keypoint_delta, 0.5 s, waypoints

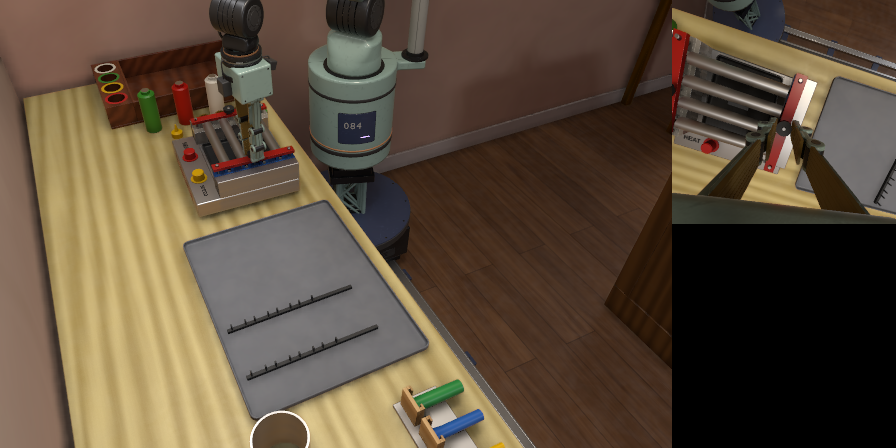R -202 830 1163, 0 100 0, 57 0 -82, 28. Base. Camera 980, 0 68 73, 100 0 0

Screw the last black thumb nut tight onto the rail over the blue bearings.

R500500500524500495477500504 B500500500
